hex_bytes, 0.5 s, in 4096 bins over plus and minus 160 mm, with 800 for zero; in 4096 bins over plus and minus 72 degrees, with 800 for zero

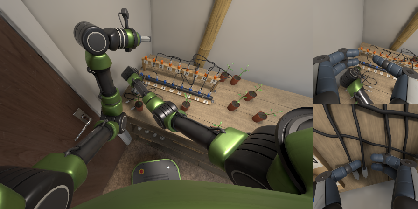R -141 746 562, -8 100 -5, -53 -8 -84, 20, tips 0 -18 129, 12 18 130, -12 18 130. L -88 302 519, 12 47 87, 99 0 -13, 28, tips 0 23 130, 12 -22 131, -12 -22 131. Base. Camera 1608, 0 86 51, 100 0 0

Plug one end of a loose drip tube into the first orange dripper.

6FD7E781E800800800D51800800800800800800800800800800800800800800800C7C800800800800800800800800800800800800
